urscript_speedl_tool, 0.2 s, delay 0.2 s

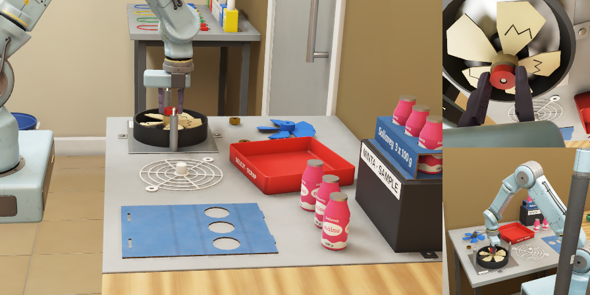R -83 502 1644, 0 100 0, 100 0 6, 30. Base. Camera 572, 1 34 94, 100 -4 0

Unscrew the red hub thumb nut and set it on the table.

speedl(in_tool([0.033, -0.009, -0.005, 0.00, -0.01, -2.20]), a=5)
rq_move(207)
set_base([0.000, 0.000, 0.00])
